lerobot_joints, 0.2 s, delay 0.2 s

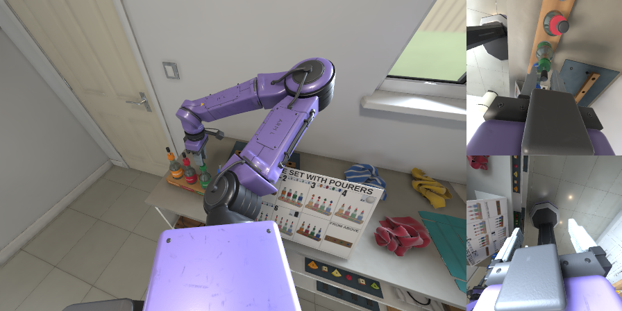R joints 143 19 59 83 104 110 -166, 483 -73 433, 0 0 -100, 0 -100 0, 94. L joints 130 28 -110 134 87 -78 20, -37 527 231, 0 0 -100, 34 94 0, 30. Torso joints 825. Base. Head 85 46. Camera 57 81 702, 6 69 -72, 100 -9 0
{"right_j1.pos": 142.8, "right_j2.pos": 18.9, "right_j3.pos": 59.2, "right_j4.pos": 82.6, "right_j5.pos": 103.6, "right_j6.pos": 110.3, "right_j7.pos": -165.8, "right_grip.pos": 100, "left_j1.pos": 129.6, "left_j2.pos": 27.8, "left_j3.pos": -109.7, "left_j4.pos": 133.7, "left_j5.pos": 86.8, "left_j6.pos": -78.2, "left_j7.pos": 20.2, "left_grip.pos": 32, "t1.pos": 824.5, "forward.pos": 0.0, "left.pos": 0.0, "turn_left.pos": 0.0, "pan.pos": 84.9, "tilt.pos": 45.8}

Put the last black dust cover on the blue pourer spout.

{"right_j1.pos": 142.6, "right_j2.pos": 18.8, "right_j3.pos": 59.2, "right_j4.pos": 82.5, "right_j5.pos": 103.6, "right_j6.pos": 110.2, "right_j7.pos": -165.8, "right_grip.pos": 100, "left_j1.pos": 128.6, "left_j2.pos": 23.0, "left_j3.pos": -113.4, "left_j4.pos": 130.0, "left_j5.pos": 83.0, "left_j6.pos": -84.7, "left_j7.pos": 35.1, "left_grip.pos": 32, "t1.pos": 825.1, "forward.pos": 0.1, "left.pos": -0.1, "turn_left.pos": 0.0, "pan.pos": 84.8, "tilt.pos": 45.7}
